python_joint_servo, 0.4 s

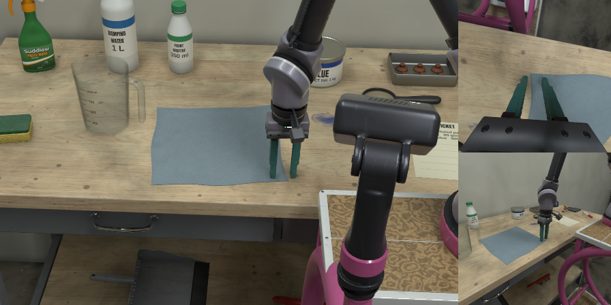R joints -50 36 3 129 -9 17 47, 481 247 915, 0 1 -100, -9 100 1, 30. Camera -622 314 1809, 79 3 -61, 5 -100 1
arm.servo_j([-0.877, 0.621, 0.045, 2.254, -0.149, 0.297, 0.825])
arm.gripper.move(0.030)

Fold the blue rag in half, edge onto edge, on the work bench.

arm.servo_j([-0.873, 0.630, 0.047, 2.254, -0.146, 0.285, 0.825])
arm.gripper.move(0.027)
